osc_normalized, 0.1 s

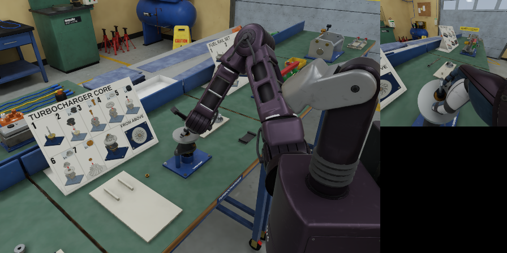R 325 -499 149, 49 -33 -80, -50 -87 5, 30, tips 11 9 104, 12 66 105, 6 36 62, -8 34 55, -18 33 50. Base. Camera 252 360 716, 6 -84 -54, -100 -5 -3

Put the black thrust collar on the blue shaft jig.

[0.001, 0.011, 0.076, 0.000, 0.000, 0.000, 0.33, 0.009, 0.008, 0.000, 0.000, 0.000, 0.000, 0.000, 0.000, 0.000, 0.000, 0.000, 0.000, 0.000, 0.000, 0.000, 0.000, 0.000, 0.000]
